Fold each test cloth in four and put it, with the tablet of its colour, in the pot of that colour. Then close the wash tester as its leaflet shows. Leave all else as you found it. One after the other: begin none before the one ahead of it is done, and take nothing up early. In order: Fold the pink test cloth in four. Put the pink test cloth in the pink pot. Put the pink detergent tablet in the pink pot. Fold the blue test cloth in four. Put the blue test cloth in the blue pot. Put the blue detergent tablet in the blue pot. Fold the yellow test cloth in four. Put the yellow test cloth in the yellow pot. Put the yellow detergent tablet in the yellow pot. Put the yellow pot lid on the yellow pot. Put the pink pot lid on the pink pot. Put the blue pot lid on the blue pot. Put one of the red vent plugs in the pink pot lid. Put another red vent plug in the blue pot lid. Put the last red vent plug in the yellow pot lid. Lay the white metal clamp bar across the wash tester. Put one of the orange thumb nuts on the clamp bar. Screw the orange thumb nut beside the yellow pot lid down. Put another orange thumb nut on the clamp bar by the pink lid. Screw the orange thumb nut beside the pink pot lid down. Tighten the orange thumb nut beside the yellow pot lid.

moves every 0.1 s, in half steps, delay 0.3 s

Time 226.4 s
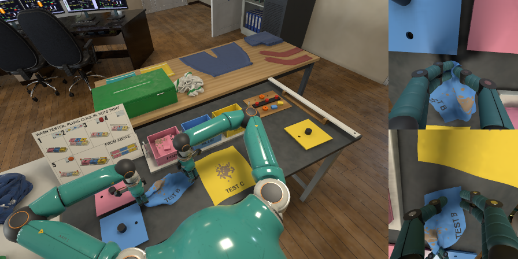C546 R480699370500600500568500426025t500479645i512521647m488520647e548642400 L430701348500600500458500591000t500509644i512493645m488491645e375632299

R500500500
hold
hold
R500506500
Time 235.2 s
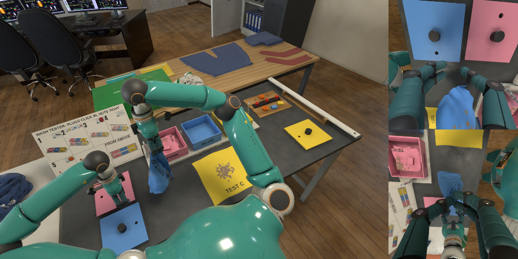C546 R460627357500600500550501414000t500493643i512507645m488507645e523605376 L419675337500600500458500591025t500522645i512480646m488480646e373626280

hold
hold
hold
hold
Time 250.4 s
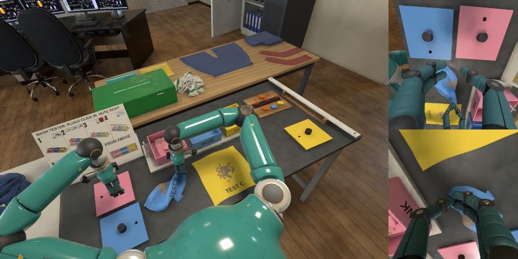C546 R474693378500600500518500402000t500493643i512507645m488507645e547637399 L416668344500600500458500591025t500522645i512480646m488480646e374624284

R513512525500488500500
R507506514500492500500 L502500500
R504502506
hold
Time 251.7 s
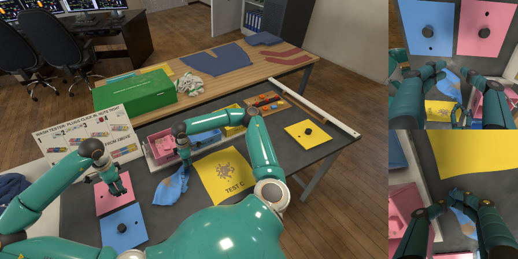C546 R477694386500600500531500405000t500493643i512507645m488507645e551639399 L418667344504600502458500591026t500522645i512479646m488479646e373625283

R477446481500516500500e475464487 L500498500507500484500t500502500i500498500m500498500
R479448481500516500500e475468487 L502498498507500484500
R481446483500514500500e479470487 L502496500507500484500t500502500i500498500m500498500
R483448487500516500500e481472487 L500496500507500484500
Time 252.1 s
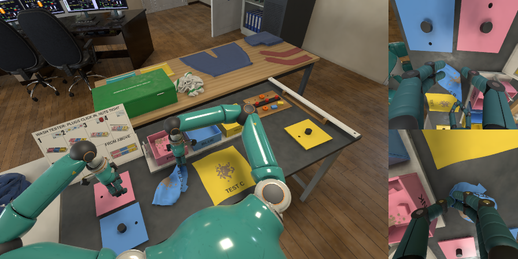C546 R473682381500600500521501402000t500493643i512507645m488507645e545632397 L418667345515599507458500591030t500524645i512477646m488477646e372627278

R482450489500518502500e483470485 L500498500507500484500
R484448489500520504500 L500498498509500484500t500501500i500499500m500499500
R486448489500524504500 L500496498509500484500t500502500i500498500m500498500
R486450489500526504500 L502496500507500484500t500501500
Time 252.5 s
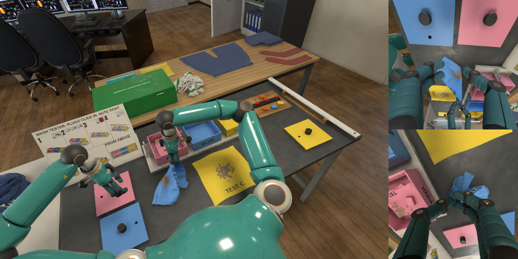C546 R468671378499600500508500400000t500493643i512507645m488507645e540625394 L418666345526596512458500591034t500526645i512475646m488475646e371629272

R486450491500526506500 L502496500507500484500t500502500
R488450493500526506500 L500496500507500484500t500501500i500499500
R488450491500526506500 L500498500507500486500t500502500i500499500m500499500
R488452491500526504500e495468482 L500498500507500486500t500501500i500499500
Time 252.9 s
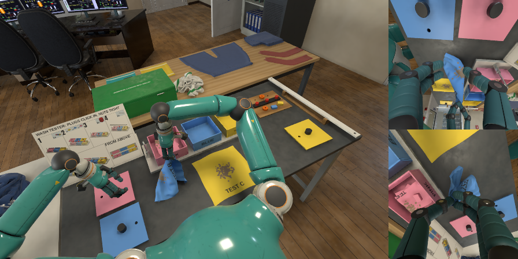C546 R465660375496600501490500400000t500493643i512507645m488507645e538619391 L419665345537591517458500591037t500528645i512473646m488473646e371631267

R490454494500526504500e495466480 L502496500507500484500t500501500i500498500m500498500
R490454496502526506500 L500498498507500484500t500501500
R492456496502526506500 L500498498507500484500t500502500i500498500m500498500
R494456496500526506500 L500496500509500484500
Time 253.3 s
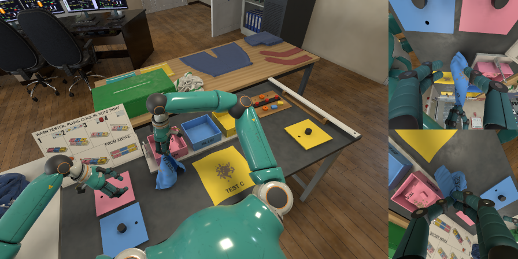C546 R463649373492600502471499404000t500493643i512507645m488507645e537613387 L419664345547585522458500591039t500529645i512472647m488472646e371632262

R494458498500526504500 L502498500507500484500i500498500m500498500
R494458500500526504500t500506497 L502498500507498484500t500501500i500499500
R496460500498526506500 L500498500507498484500t500502500i500498500m500498500
R498462500498526506500 L500498498507500484500i500499500
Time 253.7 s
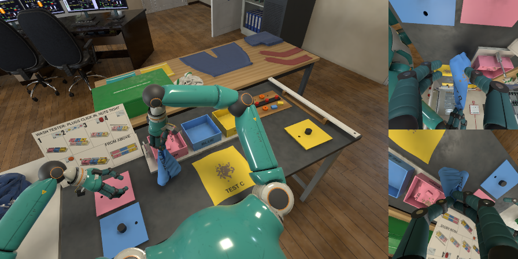C546 R461639372488599504452498412000t500493643i512507645m488507645e536608384 L420663345557578526458500591043t500531645i512470647m488471646e371633257

R498462500498524506500t500506498e503478482 L502498500509500486500i500498500
R496464500498524506500e501478482 L502498500509500486500t500501500m500499500
R496466502498526506500e501482484 L500498500507500484500t500501500m500498500
R496470504498524506500i500495498m500494498 L500498500507500486500t500501500
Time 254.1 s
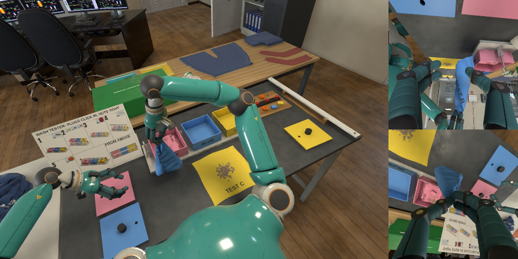C546 R460630372485599505436495423000t500493643i512507645m488507645e536603380 L420663345565569530458500591046t500532645i512469647m488469646e372634253

R498474504500520504500 L500498500505500488500m500499500
R500482502500514502500 L500498500504500492500
R500490500500508502500t500506497 L500500500502500494500
R500496502
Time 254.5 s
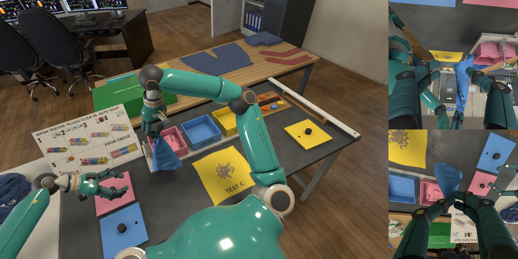C546 R459623373482598506424490436000t500494644i512507645m488508645e536600377 L421662345572560534458500591048t500533645i512468647m488467646e372635251

hold
hold
hold
hold
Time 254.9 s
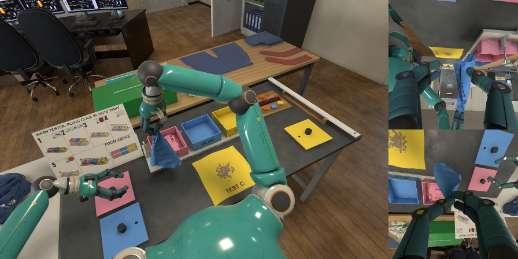C546 R459621373481598507421489440000t500494644i512507645m488508646e536599377 L421662345574557535458500591049t500533645i512468647m488467646e373635250

hold
hold
hold
hold
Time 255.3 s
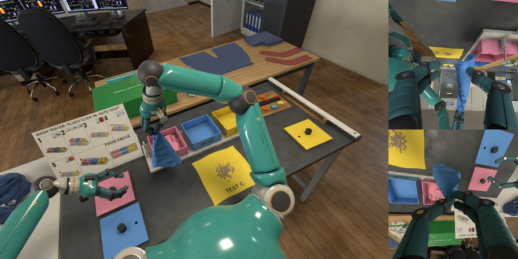C546 R459621373481598507421489440000t500494644i512507645m488508646e536599377 L421662345574557534458500591049t500533645i512468647m488467646e373635250

hold
hold
hold
hold
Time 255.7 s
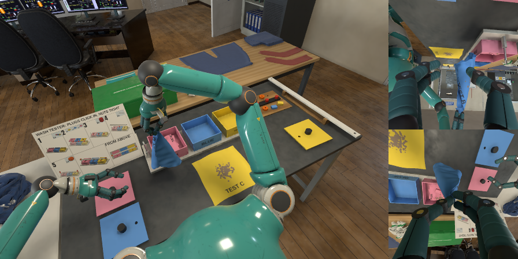C546 R459621373481598507421489440000t500494644i512507645m488508646e536599377 L421662345574557534458500591049t500533645i512468647m488467646e373635250

hold
hold
hold
hold
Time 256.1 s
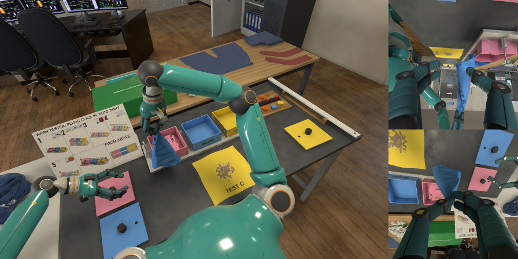C546 R459621373481598507421489440000t500494644i512507645m488508646e536599377 L421662345574557534458500591049t500533645i512468647m488467646e373635250

hold
hold
hold
hold
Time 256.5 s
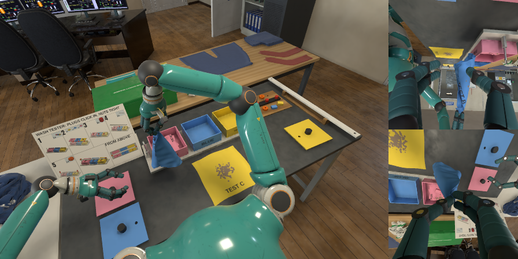C546 R459621373481598507421489440000t500494644i512507645m488508646e536599377 L421662345574557534458500591049t500533645i512468647m488467646e373635250

hold
hold
hold
hold
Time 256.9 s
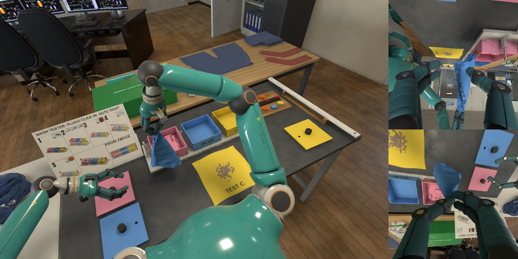C546 R459621373481598507421489440000t500494644i512507645m488508646e536599377 L421662345574557534458500591049t500533645i512468647m488467646e373635250

hold
hold
hold
hold
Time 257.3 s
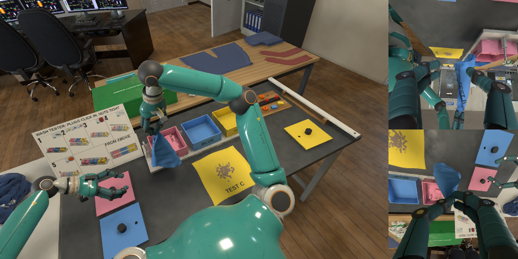C546 R459621373481598507421489440000t500494644i512507645m488508646e536599377 L421662345574557534458500591049t500533645i512468647m488467646e373635250

hold
hold
hold
hold
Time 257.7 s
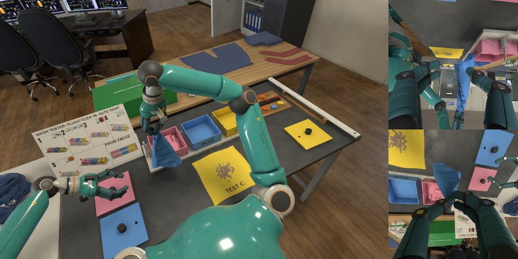C546 R459621373481598507421489440000t500494644i512507645m488508646e536599377 L421662345574557534458500591049t500533645i512468647m488467646e373635250

hold
hold
hold
hold
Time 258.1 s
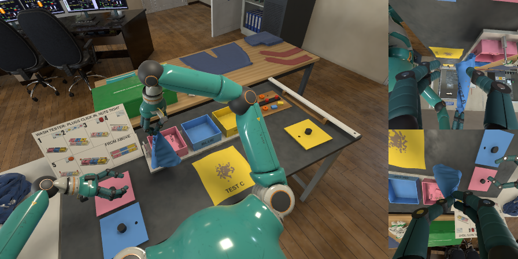C546 R459621373481598507421489440000t500494644i512507645m488508646e536599377 L421662345574557534458500591049t500533645i512468647m488467646e373635250

hold
hold
hold
hold
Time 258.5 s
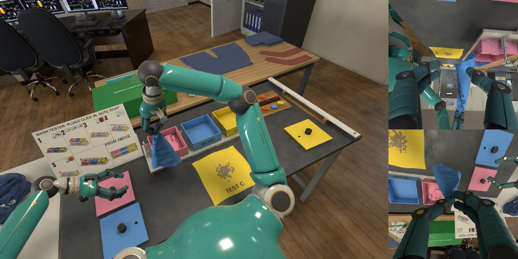C546 R459621373481598507421489440000t500494644i512507645m488508646e536599377 L421662345574557534458500591049t500533645i512468647m488467646e373635250

hold
hold
hold
hold
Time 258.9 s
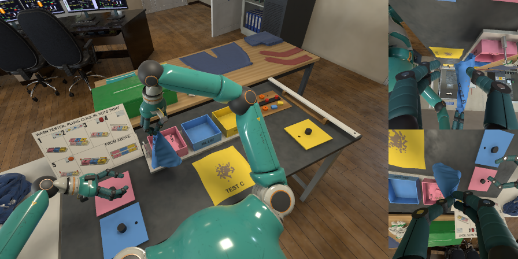C546 R459621373481598507421489440000t500494644i512507645m488508646e536599377 L421662345574557534458500591049t500533645i512468647m488467646e373635250

hold
hold
hold
hold
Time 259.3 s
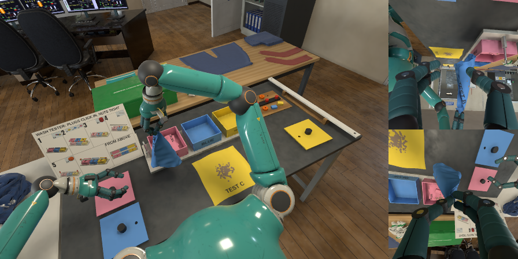C546 R459621373481598507421489440000t500494644i512507645m488508646e536599377 L421662345574557534458500591049t500533645i512468647m488467646e373635250

R500500500500498500500 L504500502t500501500i500499500
R500500500500496500500 L506500506502500498500t500502500i500498500m500498500
R500500500502490500500 L510502510504500494500
R500500500502486498500 L515502515504500492500t500503500i500497500m500497500
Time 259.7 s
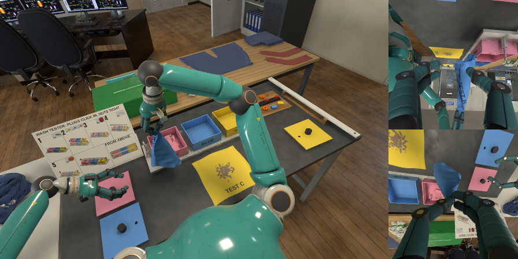C546 R459621373481598507421489440000t500494644i512507645m488508646e536599377 L421662345574557534458500591049t500534645i512468647m488467646e373635251

R500500500504482498500 L519502519504500490500
R500500500504480498500 L521502521505500488500t500503500i500497500m500497500
R500500500504480498500 L521504523505500488500
R498500500504480498500 L523504523507500488500t500503500i500496500m500497500
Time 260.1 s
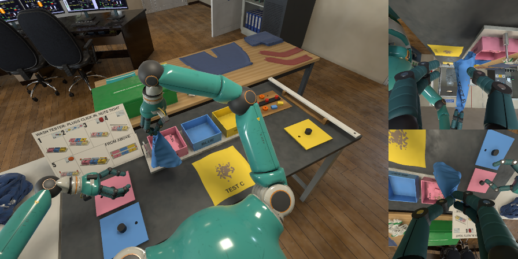C546 R459621373482598507426491433000t500494644i512507645m488508646e535600377 L424662347577553536458500591053t500536645i512465646m488465646e372635253

R500500500504478498500 L523504523507500488500i500497500
R500500498504478500500 L521504521505500488500t500503500i500497500m500497500
R500500500504480500500e502498500 L521504521505498488500i500498500
R500500500504480498500 L521502523507498488500t500503500i500497500m500497500
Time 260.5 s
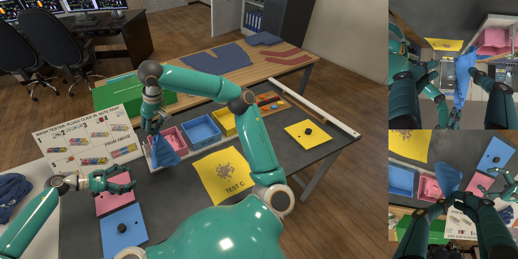C546 R459621373482598507437494422000t500494644i512507645m488507646e535601378 L429663352581544538458500591059t500539645i512462646m488462646e371636257

R500500500504482498500 L519502521507500488500
R500500500502484498500i500494498 L517504517504500490500m500498500
R500500500502488500500 L511502513502500494500
R500500500502494500500 L508500506502500496500e500496506
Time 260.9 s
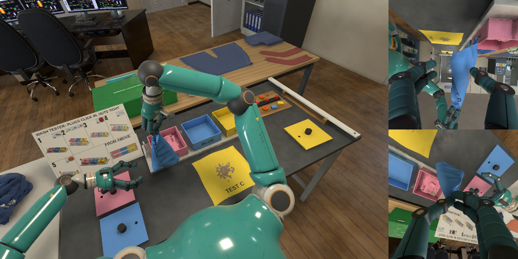C546 R459621373481598507450497413000t500494644i512507645m488507646e535601378 L433663357585535539458500591065t500542645i512460646m488460646e370636262

R500500500500498500500 Le502492502
hold
L500500500
hold
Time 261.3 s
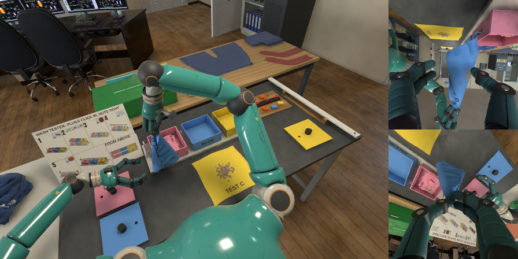C546 R459621373481598507457498410000t500493644i512507645m488507645e535602378 L436663360586531540458500591066t500542645i512459646m488459646e370636264

hold
R500500498500502500500
R500500498500506500500
R500500496498512500500
R502498496496518502500 L502500500t500499500i500501500m500501500
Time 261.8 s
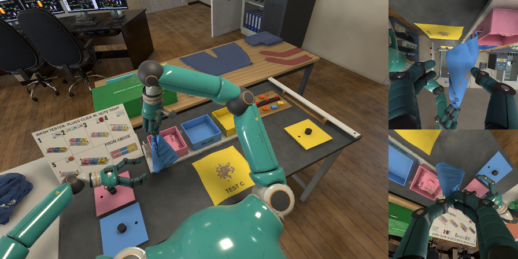C546 R459621373481598507456498410000t500493644i512507645m488507645e535602378 L436663360586531540458500591067t500542645i512459646m488459646e370636264

R502498494496522502500
R502500494496524502500
R502502492494526502500
R502500494494526502500e506490494 Lt500499500
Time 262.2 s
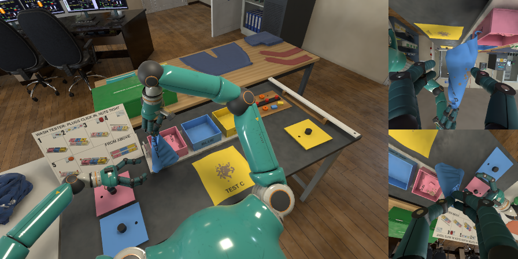C546 R460621372481598507445496416000t500493644i512507645m488507645e535601378 L436663360586531540458500591066t500542645i512459646m488459646e370636264

R502500494496526502500 L502502502i500501500m500501500
R502500492496526502500
R502500492494526502500 Lt500496500i500503500m500503500
R500498494494526502500 Lt500498500i500502500m500502500
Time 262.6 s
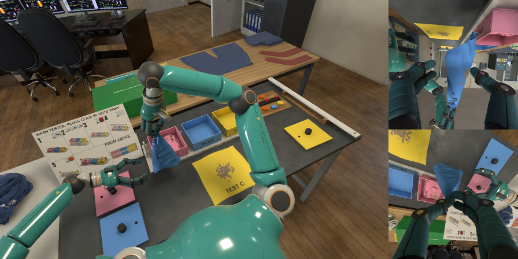C546 R460621370481598507430492429000t500493644i512507645m488507646e536599377 L436663360586531540458500591065t500541645i512459646m488459646e370636264

R500500494496526502500 Lt500496500i500503500m500503500
R502500494496526502500 L502500500t500499500i500501500m500501500
R502500494494526502500 Lt500501500
R502500492494526502500 Lt500501500
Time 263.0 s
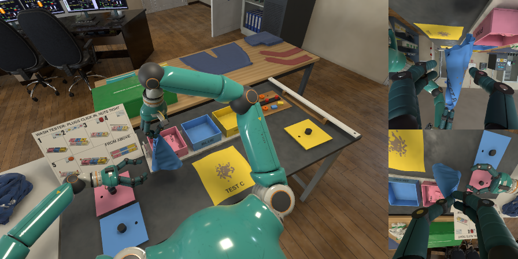C546 R460621369481598507418488444000t500493644i512507645m488507646e537599376 L436663360586531540458500591060t500539645i512462646m488461646e370636264

R502500492494526502500e506488490
R502500492496526502500 Lt500499500
R502500494496526502500 L502500500t500496500i500503500m500503500
R500500494494526502500 Lt500499500i500501500m500501500
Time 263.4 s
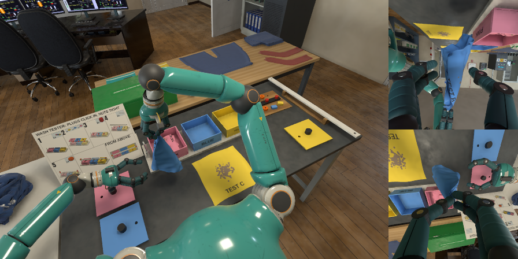C546 R461621367481598507409485463000t500493644i512507645m488507646e538597375 L437664360586531540458500591059t500539645i512462647m488462646e370636264

R500500494494526502500 Lt500496500i500503500m500503500
R502500492496526502500 Lt500499500i500501500m500501500
R502500492496526502500 L502500500t500501500
R502500492494526502500e498498500 Lt500501500i500501500m500501500
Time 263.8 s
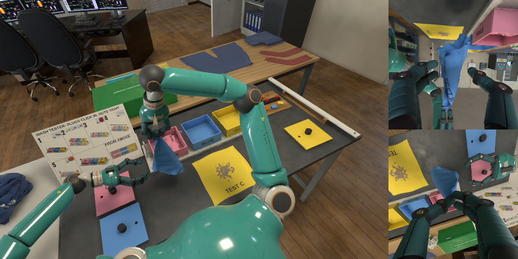C546 R461621366481598507403483482000t500493644i512506645m488507646e539596374 L437664360586531540458500591056t500536645i512464647m488463646e370636265

R502500494494526502500e496506506
R502500494496526502500e494508508 L500502502t500499500
R500500494496526502500
R500500492494526502500
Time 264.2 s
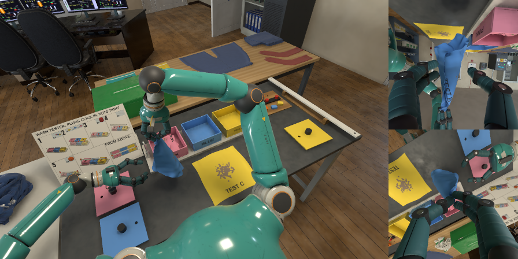C546 R462621364481598507402481502000t500493644i512506645m488507646e539596374 L437664360586531540458500591054t500536645i512465647m488465646e370636265

R502500492494524502500 L502500500t500496500i500503500m500503500
R502498494496520500500 Lt500499500i500501500m500501500
R500498498498514500500
R500500498498508500500
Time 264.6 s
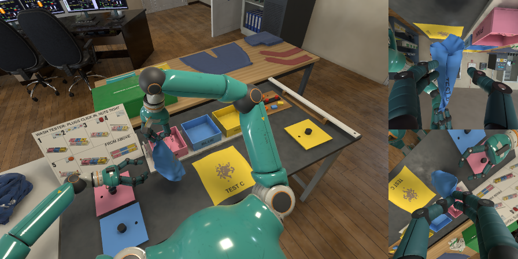C546 R462622363481598507405480522000t500493644i512506645m488507646e539596374 L437664360586531540458500591052t500535645i512465647m488465647e369636265

Lt500501500
R500500500500502500500
hold
hold
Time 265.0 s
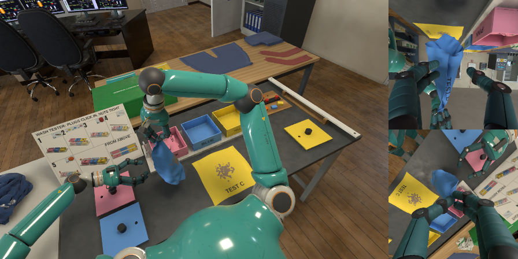C546 R462621362482598507406480529000t500493644i512506645m488507646e539595374 L437664360586531540458500591051t500535645i512466647m488466647e369636265

hold
hold
hold
hold
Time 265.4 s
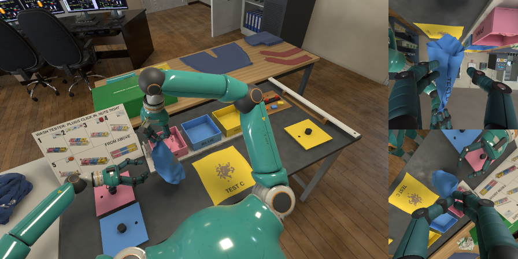C546 R462621362482598507407480530000t500493644i512506645m488507646e539595374 L437664360586531540458500591051t500535645i512466647m488466647e369636265

hold
hold
hold
hold
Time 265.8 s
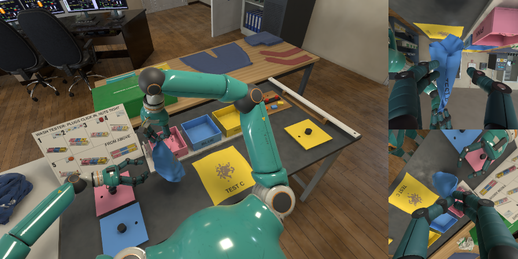C546 R462621362482598507407480530000t500493644i512506645m488507646e539595374 L437664360586531540458500591051t500535645i512466647m488466647e369636265

hold
hold
hold
hold
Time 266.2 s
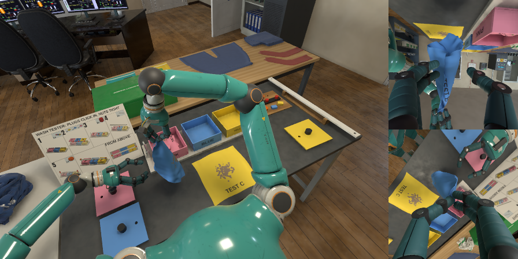C546 R462621362482598507407480530000t500493644i512506645m488507646e539595374 L437664360586531540458500591051t500535645i512466647m488466647e369636265

hold
hold
hold
hold
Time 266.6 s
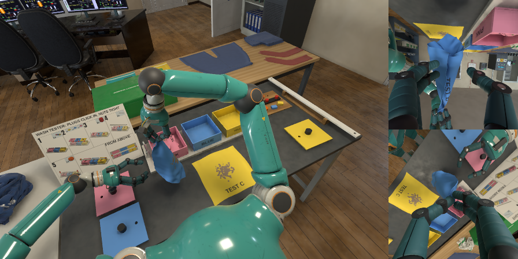C546 R462621362482598507407480530000t500493644i512506645m488507646e539595374 L437664360586531540458500591051t500535645i512466647m488466647e369636265

hold
hold
hold
hold
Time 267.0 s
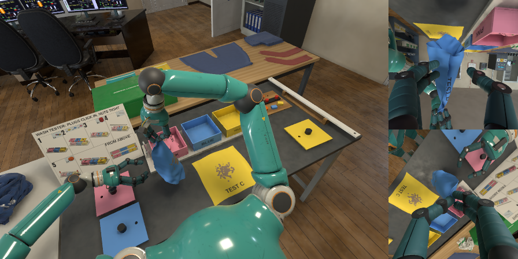C546 R462621362482598507407480530000t500493644i512506645m488507646e539595374 L437664360586531540458500591051t500535645i512466647m488466647e369636265

hold
hold
hold
hold
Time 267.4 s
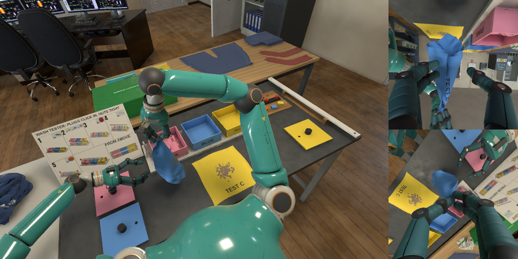C546 R462621362482598507407480530000t500493644i512506645m488507646e539595374 L437664360586531540458500591051t500535645i512466647m488466647e369636265

hold
hold
hold
hold
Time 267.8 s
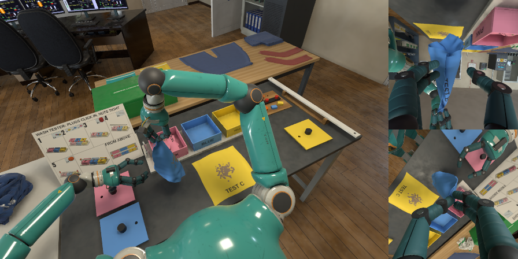C546 R462621362482598507407480530000t500493644i512506645m488507646e539595374 L437664360586531540458500591051t500535645i512466647m488466647e369636265

hold
hold
hold
hold
